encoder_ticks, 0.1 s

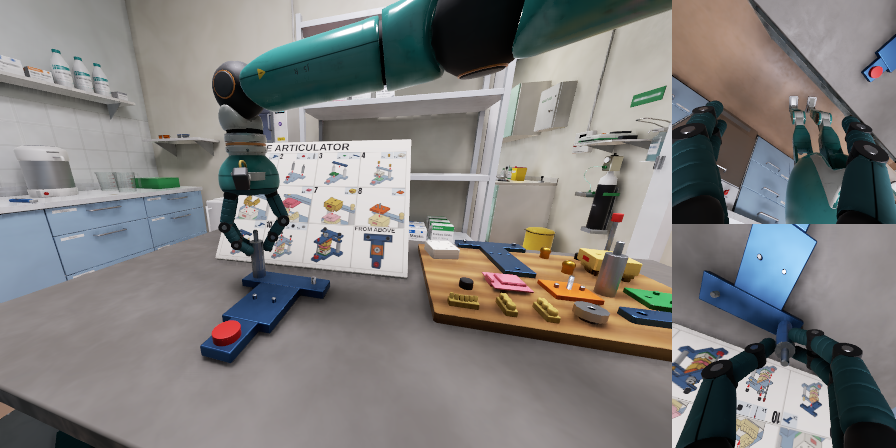R joints 103 32 -83 62 -83 83 149, 583 -63 77, 2 -2 -100, 15 99 -1, 14, tips 0 -17 145, 12 13 146, -12 14 146. L joints 104 78 -66 115 -69 98 -27, 398 228 232, 0 0 -100, 0 -100 0, 126, tips 0 75 145, 12 -74 147, -12 -74 147. Torso joints 467. Base. Head -24 14. Camera 193 -38 207, 88 -39 -25, -41 -91 0
3217,2417,1098,2753,1101,2995,3746,14,0,-17,145,12,13,146,-12,14,146,3231,2938,1294,3359,1263,3161,1740,126,0,75,145,12,-74,147,-12,-74,147,467,0,0,2048,1775,2211

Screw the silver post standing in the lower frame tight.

3219,2418,1098,2754,1102,2997,3747,19,0,-20,145,12,16,146,-12,17,146,3232,2938,1295,3359,1263,3161,1740,126,0,75,145,12,-74,147,-12,-74,147,467,0,0,2048,1774,2211
